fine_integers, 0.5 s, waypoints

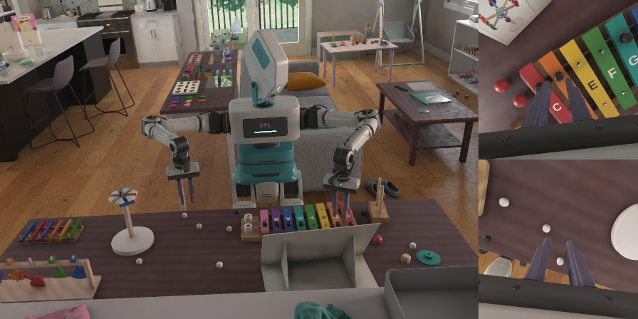R 440 -350 889, 0 0 -100, 19 -98 0, 29. L 534 273 844, 0 0 -100, -45 -89 0, 29. Base. Camera 1961 -49 1830, -89 -4 -45, -1 100 -7
44023,-34967,88856,31258,3051,37,2894,53440,27270,84413,30534,-7324,53,2884,0,0,0

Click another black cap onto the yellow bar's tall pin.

44014,-34947,88868,31256,3051,42,2894,46781,33699,84896,26905,-16222,-8,4260,-1,2,0
